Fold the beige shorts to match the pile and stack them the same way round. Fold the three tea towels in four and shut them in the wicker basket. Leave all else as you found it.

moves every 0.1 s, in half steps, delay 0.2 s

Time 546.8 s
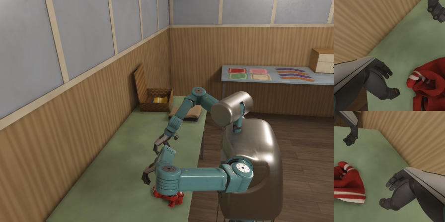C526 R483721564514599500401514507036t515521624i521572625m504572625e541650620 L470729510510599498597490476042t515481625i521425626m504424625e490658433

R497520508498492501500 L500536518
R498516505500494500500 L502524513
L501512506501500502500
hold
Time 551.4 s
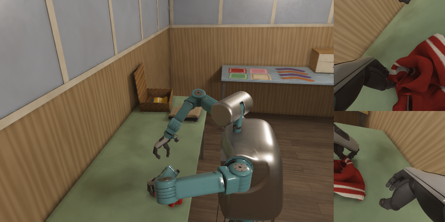C526 R482726566514599500401514499036t515521624i521572625m504572625e542654623 L470755516500600500587500451000t513458625i523451625m504451625e488675437

L502500499i496524486
hold
hold
hold
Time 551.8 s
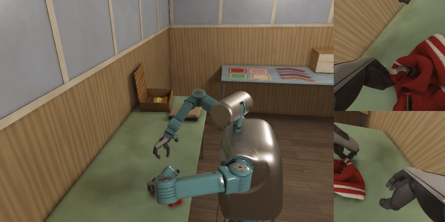C526 R482726566514599500401514499036t515521624i521572625m504572625e542654623 L470755515500600500587500451000t513456624i521452625m505451624e488675437

Lm500511493
hold
L503500501
hold
hold
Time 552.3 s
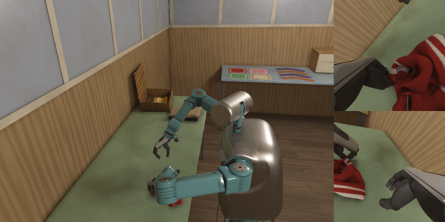C526 R482726566514599500401514499036t515521624i521572625m504572625e542654623 L470755515500600500587500451000t513455624i522452625m506450625e488675437

L500498500
hold
hold
hold
L502500499
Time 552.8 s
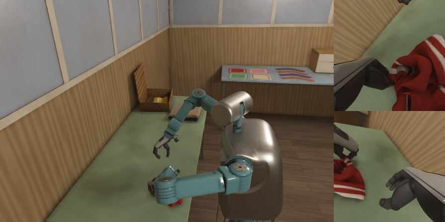C526 R482726566514599500401514499036t515521624i521572625m504572625e542654623 L471755516500600500587500451000t513455624i522452625m506450625e488675437

hold
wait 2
L498496501499498498500
L498490501
L496484500500494500500
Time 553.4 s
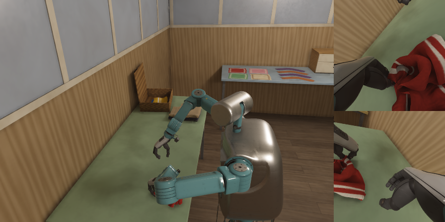C526 R482726566514599500401514499036t515521624i521572625m504572625e542654623 L471755515500600500587500451000t513455624i522452625m506450625e488675437

L495480498502492499500
L496478500502492499500
L496476500500492500500
L496476500500492500500
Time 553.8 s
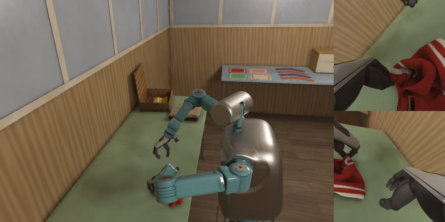C526 R482726566514599500401514499036t515521624i521572625m504572625e542654623 L470751515501600500589500455000t513455624i522452625m506450625e488673437

L495476498500492500500
L495478498500492500500
L496478500500492500500e500480504
L496476500500492500500
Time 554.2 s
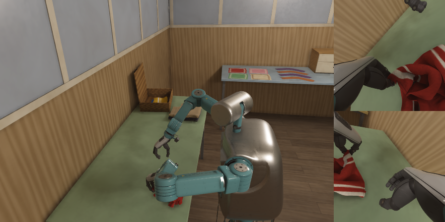C526 R482726566514599500401514499036t515521624i521572625m504572625e542654623 L469746515500600500592500460000t513455624i522452625m506450625e488671437

L496476500500494500500
L496482500500494500500
L496488500
L498494501
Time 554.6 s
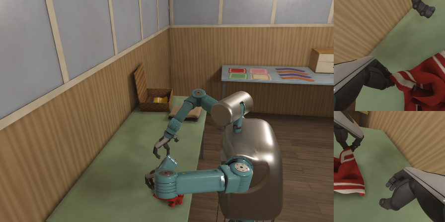C526 R482726566514599500401514499036t515521624i521572625m504572625e542654623 L468741515500600501594500465000t513455624i522452625m507450625e488667437

hold
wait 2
L499500498500498500500
L497500493
L492498488
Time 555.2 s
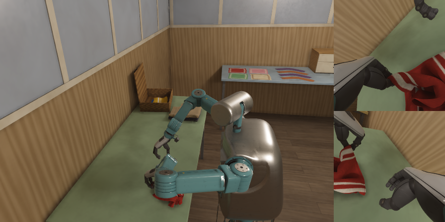C526 R482726566514599500401514499036t515521624i521572625m504572625e542654623 L468740515500600501594500466000t513455624i522452625m507450625e488666437

L486496480
L482494476
L480494472
L480494472
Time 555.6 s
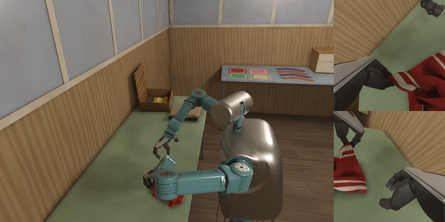C526 R482726566514599500401514499036t515521624i521572625m504572625e542654623 L465739512500600501594500467000t513455624i522452625m507450625e488666435

L482496471
L482496471498500501500e508490474
L480494472e508488479
L481494474
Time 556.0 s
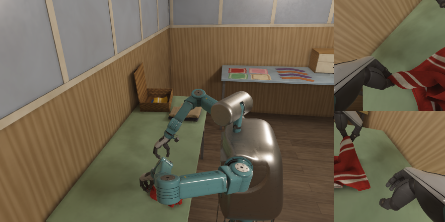C526 R482726566514599500401514499036t515521624i521572625m504572625e542654623 L461738506500600500594500467000t513455624i522452625m507450625e490666429

L480496472
L480496472
L480494472
L480494472
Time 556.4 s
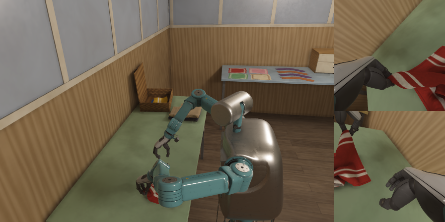C526 R482726566514599500401514499036t515521624i521572625m504572625e542654623 L457737500500600500594500467000t513455624i522452625m507450625e492664424

L482494471
L483496473
L485496478
L488498484
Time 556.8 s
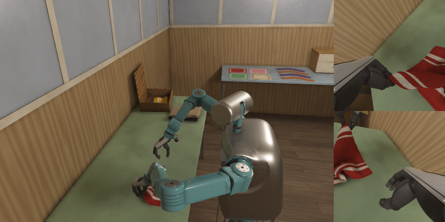C526 R482726566514599500401514499036t515521624i521572625m504572625e542654623 L454736495500600500594500467000t513455624i522452625m507450625e494664419

L494498492
hold
hold
L500500500
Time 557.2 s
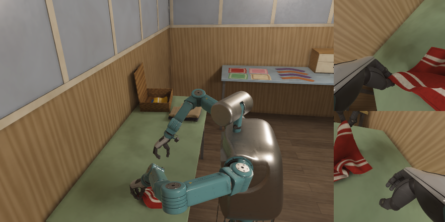C526 R482726566514599500401514499036t515521624i521572625m504572625e542654623 L451735491500600500594500467000t513455624i522452625m507450625e495664416

R499502498t500498500i500503500m500503500
R490506489501500502500
R482512480501502502500m500503500
R469518468500506504500e466504470
R461524461501508506500t500499500e456508459 Le499496503
R459526455501508506500e452514452
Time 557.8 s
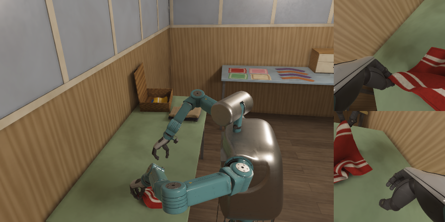C526 R480728564513599500401513500041t515519624i521575625m504575625e539655621 L451735491500600500594500467000t513455624i522452625m507450625e495664416

R459526455501508506500e454520451
R459526455499508507500e460520453
R459528455499506507500
R459528455501508506500
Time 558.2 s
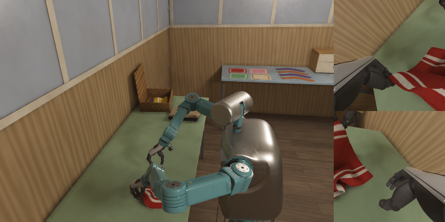C526 R471733555509600500401509506042t515519624i521575625m504575625e530657611 L451735491500600500594500467000t513455624i522452625m507450625e495663416

R460530457501508506500
R464536457501508506500
R470544461499508507500
R476550465501508506500
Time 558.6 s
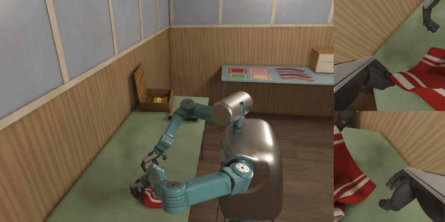C526 R462739545505600500401505511042t515518624i521575625m504575625e522663600 L451735491500600500594500467000t513455624i522452625m507450625e495663416

R484554472501506506500e484534457
R492548484500504504500
R497536495
R500520500
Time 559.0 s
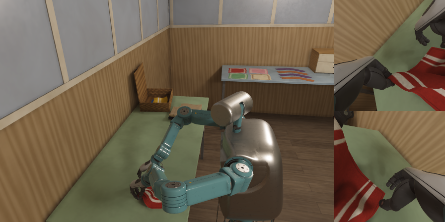C526 R457750538501600500401501517042t515518624i521575625m504575625e518671590 L451735491500600500594500467000t513455624i522452625m507450625e495663416

R500506500
R500500500
hold
hold
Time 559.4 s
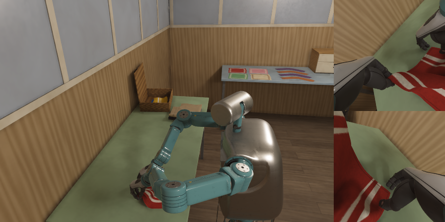C526 R457755537500600500402500518042t515518624i521575625m504575625e517674588 L451735491500600500594500467000t513455624i522452625m507450625e495663416

hold
R501500502
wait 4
R500504500
R500508500
R500508500
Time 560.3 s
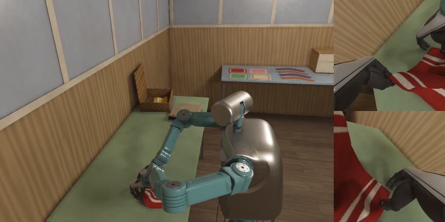C526 R457755537500600500402500518042t515518624i521575625m504575625e517674589 L451735491500600500594500467000t513455624i522452625m507450625e495663416

R500508500
R500508500
R500510500
hold
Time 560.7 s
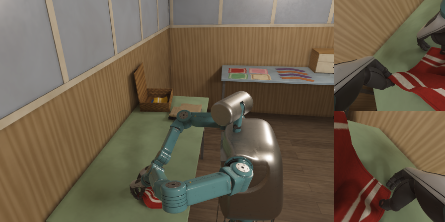C526 R457756537500600500402500518042t515518624i521575625m504575625e517675588 L451735491500600500594500467000t513455624i522452625m507450625e495663416

hold
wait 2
Rt501501500
hold
hold
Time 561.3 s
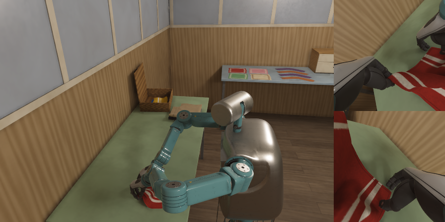C526 R457756537500600500402500518043t515518624i521575625m504575625e517676588 L451735491500600500594500467000t513455624i522452625m507450625e495663416

R503508501t501505500i500496500m500495500
hold
Ri500496500m500495500
Rt500504500i500496500m500495500
Rt500504500i500496500m500495500
Ri500496500m500495500
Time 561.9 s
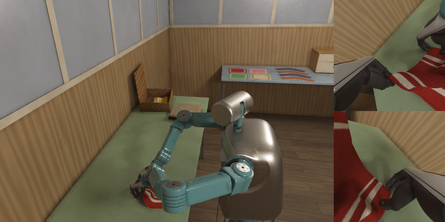C526 R457756537500600500402500518036t515520624i521571625m504571625e517675588 L451735491500600500594500467000t513455624i522452625m507450625e495663416

Rt500505500i500496500m500495500
Ri500496500m500495500
Rt501505500i500496500m500495500
Rt501506500i500496500m500495500
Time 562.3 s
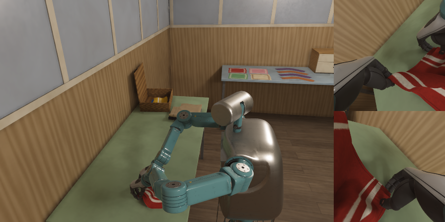C526 R457756537500600500402501518028t515522624i521566625m504564625e517675588 L451735491500600500594500467000t513455624i522452625m507450625e495663416

Ri500496500m500495500
Rt500506500i500496500m500495500
Rt500506500i500495500m500495500
R499508503t500506500i500495500m500495500
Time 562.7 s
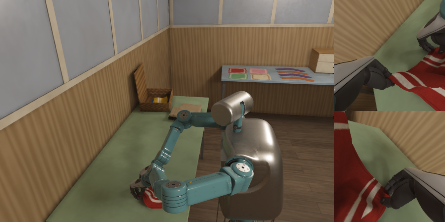C526 R457756537500600500402500518019t515526625i521562625m504558625e517675588 L451735491500600500594500467000t513455624i522452625m507450625e495663416

Rt501506500i500495500m500495500
Rt501507500i500495500m500495500
Rt500507500i500495500m500494500
Rt500507500i500495500m500494500
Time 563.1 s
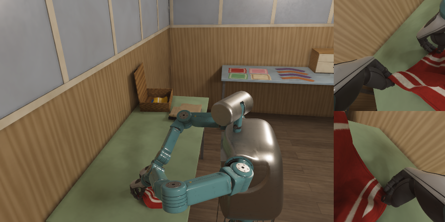C526 R457756537500600500402500518009t515531625i521556625m504553626e517675588 L451735491500600500594500467000t513455624i522452625m507450625e495663416

Rt500507499i500495499
Rt500503499i500494499m500497499
Rt501510497i499495498m500495497
Rt502525491i498486494m501491495
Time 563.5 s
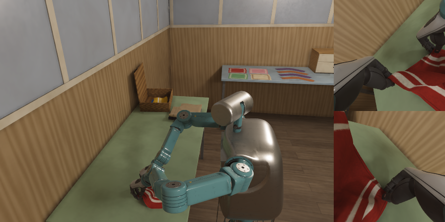C526 R457756537500600500402500518000t515535625i521551625m504548627e517675588 L451735491500600500594500467000t513455624i522452625m507450625e495663416

Rt504537482i497478488m502487492
Rt505540479i497476486m502486491
hold
hold
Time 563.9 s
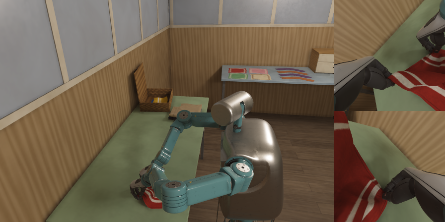C526 R456756537500600500402500518000t516538625i521550625m504547625e517675588 L451735491500600500594500467000t513455624i522452625m507450625e495663416

hold
hold
R502510499
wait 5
R502508499
hold
hold
hold
hold
R503510501
hold
hold
R502500499
R502490499
R503474501
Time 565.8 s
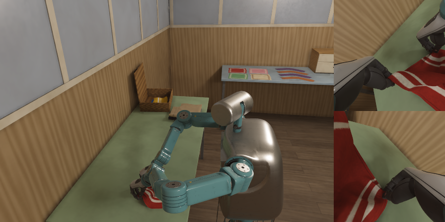C526 R456756537500600500402500518000t516538624i522550625m504546625e517676588 L451735491500600500594500467000t513455624i522452625m507450625e495663416

R504462505
R510460511
R512462516
R513462518500502500500
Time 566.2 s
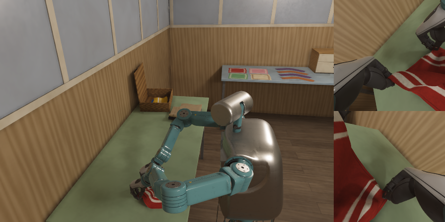C526 R457751538500600500402500518000t516538624i522550625m504546625e518673590 L451735491500600500594500467000t513455624i522452625m507450625e495663416

R514464520e510466520
R516464519502502499500e510470520
R514466520e512472521
R511472514e510480517
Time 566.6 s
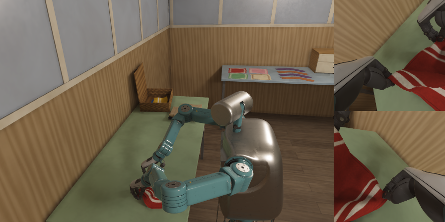C526 R460743541500600500402500519000t516538624i522550625m504546625e520667595 L451735491500600500594500467000t513455624i522452625m507450625e495663416

R510478511
hold
hold
hold
